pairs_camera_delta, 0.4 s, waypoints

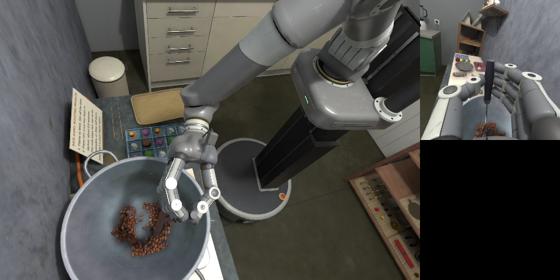R -49 150 481, -8 92 -39, -91 -23 -35, 10, tips 0 -19 176, 30 14 177, 0 14 177, -30 13 177. Base. Camera 950, 18 -48 -86

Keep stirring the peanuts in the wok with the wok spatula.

position x=+22 y=-6 z=-18 rotation rx=-12.7 ry=+0.5 rz=-3.6 grip=-10 thumb thumb_x=+0 thumb_y=+28 thumb_z=-13 index index_x=+0 index_y=-15 index_z=-6 middle middle_x=+0 middle_y=-17 middle_z=-7 ring ring_x=+0 ring_y=-13 ring_z=-6 | base forward=+1 left=+0 turn_left=+0.0
